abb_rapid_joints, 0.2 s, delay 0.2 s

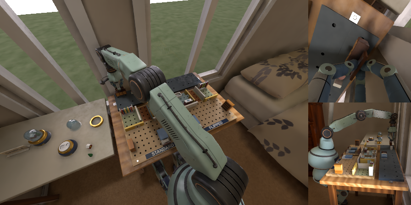R joints -15 50 40 -4 79 19, 634 168 80, 1 -1 -100, 100 -7 1, 0, tips 0 -10 146, 5 4 145, -4 4 145. Torso joints 160. Base. Camera 48 177 604, 54 -27 -80, -44 -90 0
MoveAbsJ [-15.1,49.6,40.4,-3.6,79.0,19.3], vmax, fine, tool0;
g_MoveTo 0.0;
Set_thumb [0.0,-10.2,145.5];
Set_index [5.4,4.4,144.7];
Set_middle [-4.4,4.4,145.1];
Set_torso [159.6];
Set_base [0.0,0.0,0.0];

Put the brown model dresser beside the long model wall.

MoveAbsJ [-9.8,30.1,70.5,-2.4,68.5,14.4], vmax, fine, tool0;
g_MoveTo 38.2;
Set_thumb [0.0,18.4,124.9];
Set_index [-26.6,-15.4,111.9];
Set_middle [28.2,-16.6,111.1];
Set_base [0.0,-0.1,0.0];
